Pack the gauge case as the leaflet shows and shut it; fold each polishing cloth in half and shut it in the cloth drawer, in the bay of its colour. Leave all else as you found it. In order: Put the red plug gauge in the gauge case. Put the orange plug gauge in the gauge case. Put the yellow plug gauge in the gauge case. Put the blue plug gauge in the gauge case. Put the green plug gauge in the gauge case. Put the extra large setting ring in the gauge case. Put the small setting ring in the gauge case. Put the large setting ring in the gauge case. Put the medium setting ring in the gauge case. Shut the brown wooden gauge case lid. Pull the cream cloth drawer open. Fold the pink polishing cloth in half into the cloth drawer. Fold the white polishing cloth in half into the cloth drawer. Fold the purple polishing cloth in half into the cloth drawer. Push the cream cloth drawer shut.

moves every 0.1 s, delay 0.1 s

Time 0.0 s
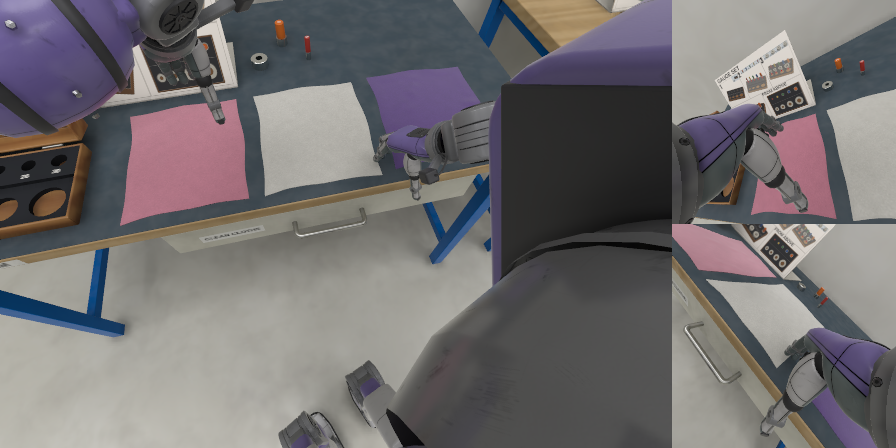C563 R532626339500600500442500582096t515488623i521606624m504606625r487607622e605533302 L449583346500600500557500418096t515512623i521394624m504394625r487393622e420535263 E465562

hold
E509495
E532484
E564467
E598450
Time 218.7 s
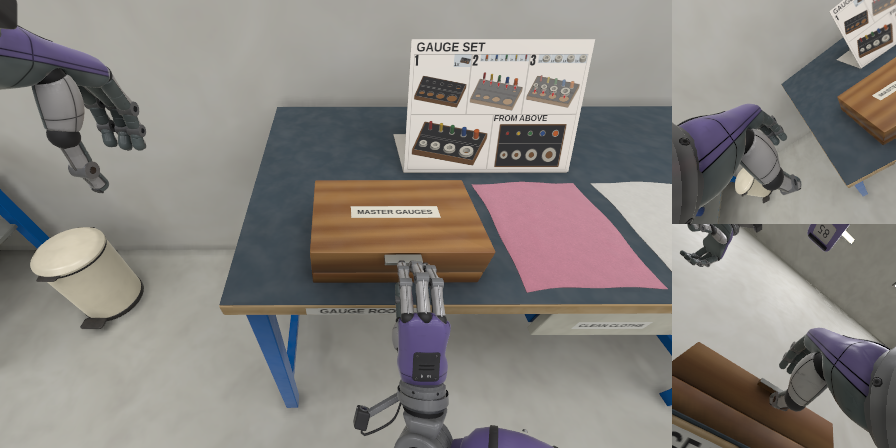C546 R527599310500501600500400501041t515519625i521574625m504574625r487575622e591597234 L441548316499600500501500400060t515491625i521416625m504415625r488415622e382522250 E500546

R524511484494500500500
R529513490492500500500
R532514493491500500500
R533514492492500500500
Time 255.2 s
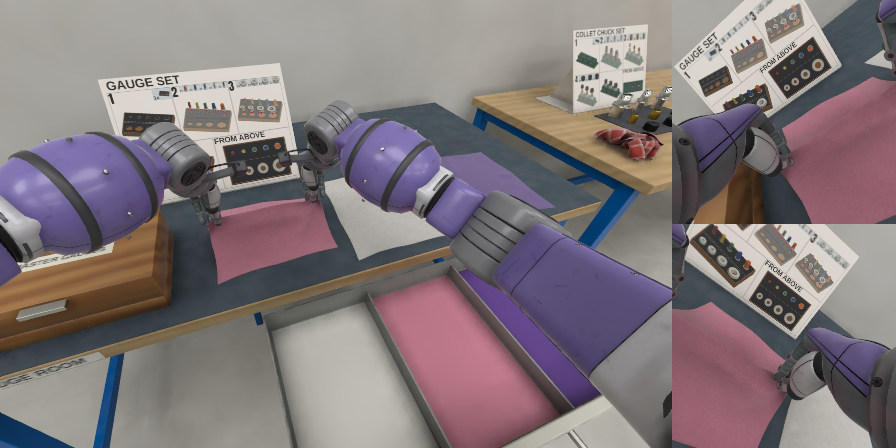C542 R487600382500600500464500593000t513542623i522550625m504555625r488547622e550563309 L440600364500600500536501407000t517461623i517446624m504451626r488453622e421544270 E480541

R503483493 L502482493
R503483493 L502483493
R503482493 L502482493
R503483493 L503483493i502516493
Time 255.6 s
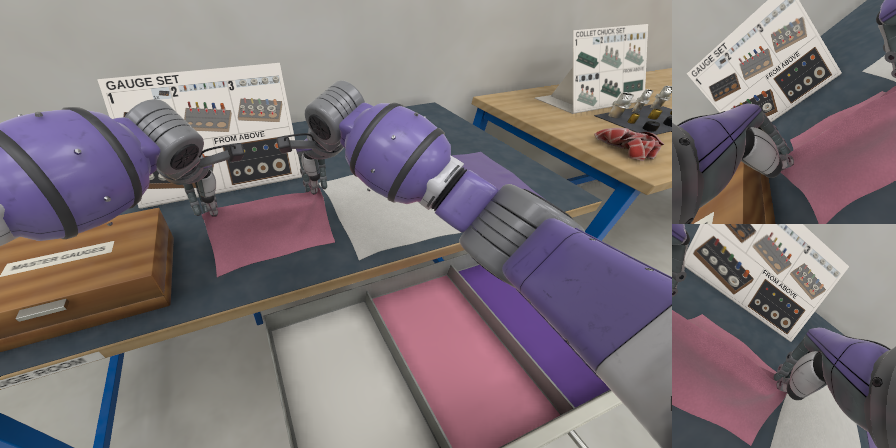C542 R488593380500600500464500593000t513542623i522550625m504555625r488547622e553562309 L441592361499600500536501407000t517461623i517446624m504451627r488453622e418539269 E480541

R503483493 L503482493
R502482493e506491502 L502482492
R502481493 L502483491
R502482494 L503483492
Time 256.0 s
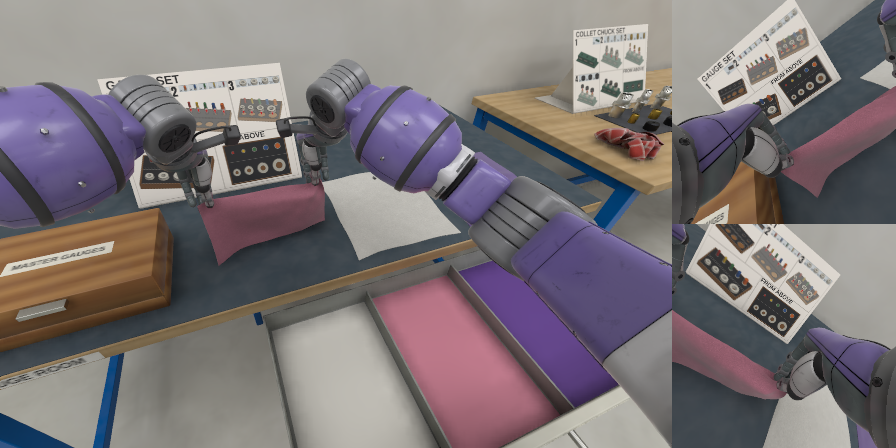C542 R489585376500600500464500593000t513542623i522550625m504555625r488547622e555559310 L442585358500600500536500407000t517461623i517447624m504451626r488453622e415536268 E480541

R502483494 L503482493
R502484494 L502484494
R502485494 L502486494
R502489496 L502490495
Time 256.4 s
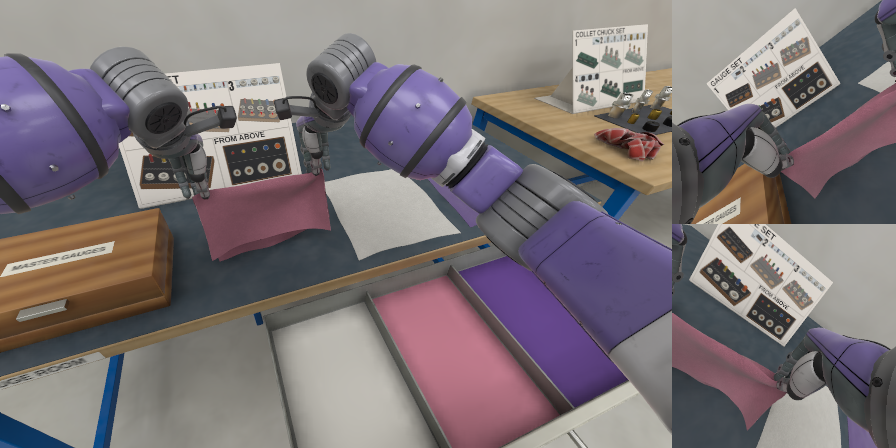C542 R490578374500600500464500593000t513542623i522550625m504555625r488547622e557556311 L443577355500600500536501407000t517461623i517447624m504451626r488453622e413532266 E480541

R501494497 L501494498
R500497499 L500497499
R500499500
hold
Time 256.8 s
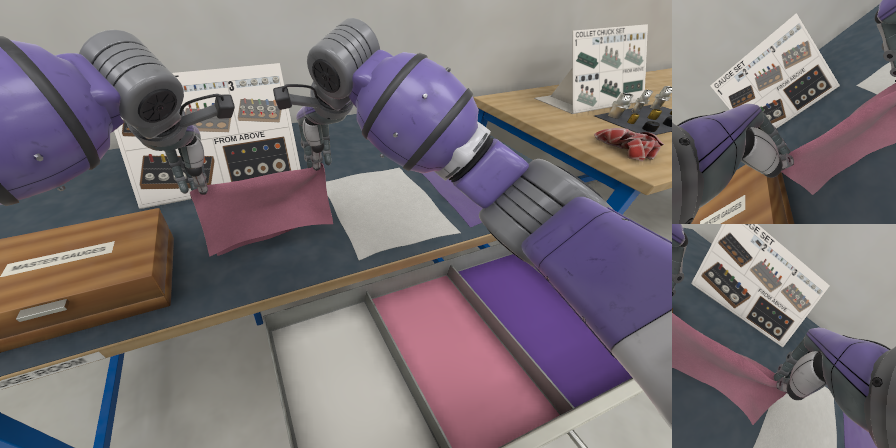C542 R491574372500600500464500593000t513542623i522550625m504555625r488547622e557555311 L444574353500600500536500407000t517460623i517447624m504451626r488453622e413531266 E480541

hold
hold
hold
hold
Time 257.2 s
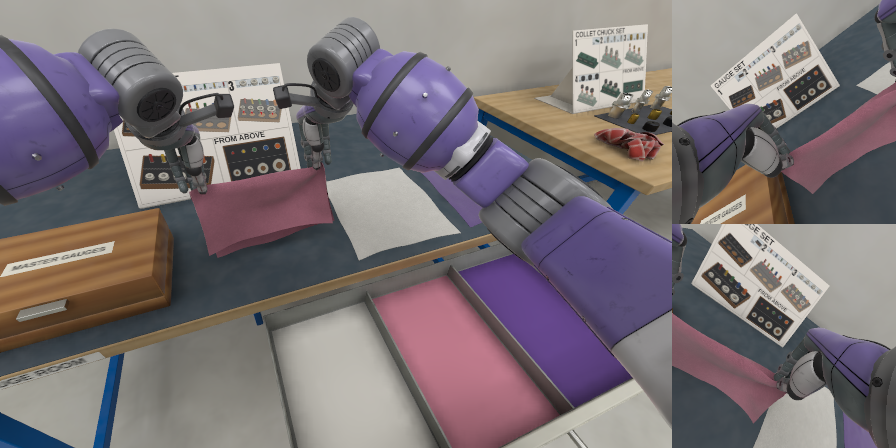C542 R491574372500600500464500593000t513542623i522550625m504555625r488547622e557555311 L444574353500600500536500407000t517460623i517447624m504451626r488453622e413531266 E480541

hold
hold
hold
hold
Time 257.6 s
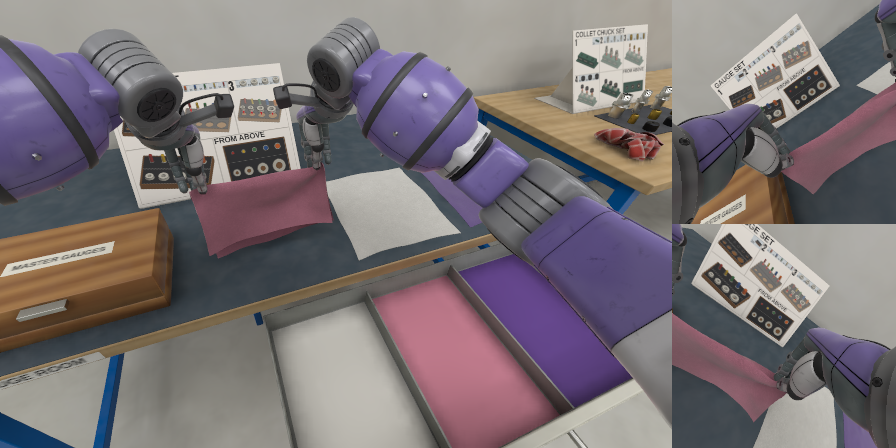C542 R491574372500600500464500593000t513542623i522550625m504555625r488547622e557555311 L444574353500600500536500407000t517460623i517447624m504451626r488453622e413531266 E480541

hold
hold
hold
hold
